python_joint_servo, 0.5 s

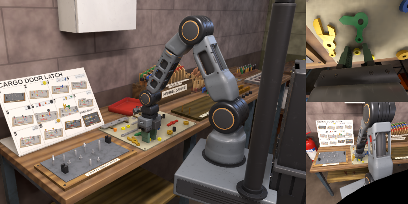R joints 9 22 131 0 27 6, 394 -54 12, 0 0 -100, -26 -97 0, 30. Torso joints 510. Base. Camera -83 941 562, 40 -86 -33, -90 -43 3
arm.servo_j([0.161, 0.389, 2.279, 0.004, 0.470, 0.100])
arm.gripper.move(0.030)
torso.move(0.510)
base.move(0.000, 0.000, 0.000)

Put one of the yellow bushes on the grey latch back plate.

arm.servo_j([0.161, 0.388, 2.279, 0.004, 0.471, 0.100])
arm.gripper.move(0.000)
